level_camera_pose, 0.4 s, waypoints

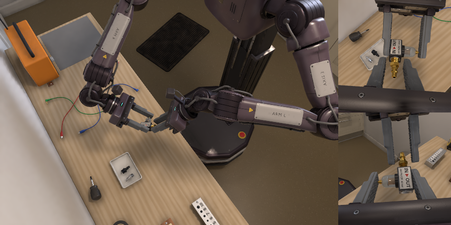R -69 914 437, 87 40 -29, -19 -25 -95, 54. L -37 896 418, -72 69 -6, 19 27 94, 29. Camera 1088, 1 89 46, 100 -1 0
R483728359587540471481475405054 L491724354428569494519527594029

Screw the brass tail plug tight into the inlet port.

R483728359587540471481475405045 L491724353427560533499451587029
